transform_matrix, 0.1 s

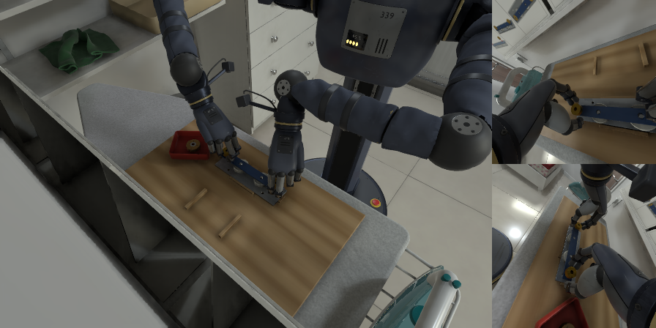R 446 -221 936, 0 -1 -100, 37 93 -1, 33, tips 14 22 125, 24 71 125, 6 71 125, -10 40 66, -22 39 60. L 472 -57 936, 0 0 -100, -92 -38 0, 33, tips 14 -23 124, 23 -71 125, 7 -71 126, -10 -40 66, -22 -39 60. Base. Camera 859 129 1536, -52 -36 -78, -52 85 -5
right matrix: -0.928 0.374 -0.002 0.446 0.374 0.928 -0.010 -0.221 -0.002 -0.010 -1.000 0.936; gripper: 0.033; thumb: 0.014 0.022 0.125; index: 0.024 0.071 0.125; middle: 0.006 0.071 0.125; ring: -0.010 0.040 0.066; little: -0.022 0.039 0.060
left matrix: 0.382 -0.924 0.000 0.472 -0.924 -0.382 -0.002 -0.057 0.002 0.000 -1.000 0.936; gripper: 0.033; thumb: 0.014 -0.023 0.124; index: 0.023 -0.071 0.125; middle: 0.007 -0.071 0.126; ring: -0.010 -0.040 0.066; little: -0.022 -0.039 0.060
base: 0.000 0.000 0.000

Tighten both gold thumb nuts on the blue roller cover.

right matrix: -1.000 0.008 -0.003 0.446 0.008 1.000 -0.002 -0.220 0.003 -0.002 -1.000 0.936; thumb: 0.015 0.022 0.125; index: 0.024 0.070 0.125; ring: -0.010 0.040 0.065; little: -0.021 0.039 0.060
left matrix: 0.688 -0.726 0.001 0.473 -0.726 -0.688 -0.001 -0.057 0.002 0.000 -1.000 0.936; thumb: 0.015 -0.023 0.124; middle: 0.007 -0.072 0.126
